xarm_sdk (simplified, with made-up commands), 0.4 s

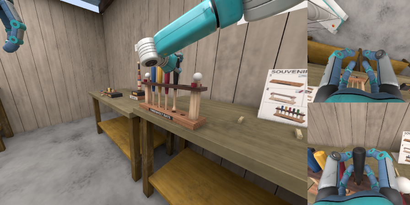R 695 -242 271, 67 -74 -12, -59 -41 -70, 38, tips 0 -25 123, 27 0 123, 0 27 123, -25 0 122. L 466 233 289, 3 -1 -100, -1 100 -1, 28, tips 0 20 123, 21 0 123, 0 -21 123, -21 0 123. Base. Head -12 15. Camera 169 -19 235, 94 -20 -26, -21 -98 0
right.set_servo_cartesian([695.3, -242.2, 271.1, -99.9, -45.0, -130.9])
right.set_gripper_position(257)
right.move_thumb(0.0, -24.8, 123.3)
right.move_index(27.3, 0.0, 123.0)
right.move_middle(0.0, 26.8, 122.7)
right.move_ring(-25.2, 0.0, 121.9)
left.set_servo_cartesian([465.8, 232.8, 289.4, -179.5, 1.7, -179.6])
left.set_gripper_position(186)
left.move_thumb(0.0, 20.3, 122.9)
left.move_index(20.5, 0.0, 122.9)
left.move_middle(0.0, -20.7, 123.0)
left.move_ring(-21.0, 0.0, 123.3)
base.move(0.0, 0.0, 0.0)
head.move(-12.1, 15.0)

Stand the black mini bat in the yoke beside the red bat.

right.set_servo_cartesian([695.7, -241.0, 268.4, -100.4, -45.0, -130.5])
right.set_gripper_position(157)
right.move_thumb(0.0, -13.2, 118.5)
right.move_index(11.4, -2.0, 116.9)
right.move_middle(4.0, 13.8, 118.6)
right.move_ring(-15.2, -2.0, 118.9)
left.set_servo_cartesian([465.7, 232.8, 289.4, -179.5, 1.6, -179.6])
left.move_thumb(0.0, 20.2, 123.4)
left.move_index(20.2, 0.0, 123.1)
left.move_middle(0.0, -20.6, 123.1)
left.move_ring(-21.4, 0.0, 123.4)
base.move(0.2, 0.0, 0.0)
